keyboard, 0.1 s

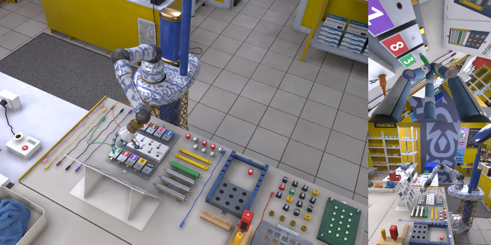R -303 1451 1189, -61 78 -14, -75 -62 -21, 0, tips 0 -4 148, 6 4 149, -7 4 149. Base. Camera 2382, 3 72 69, 100 -4 0

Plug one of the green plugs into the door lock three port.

> f1 z10
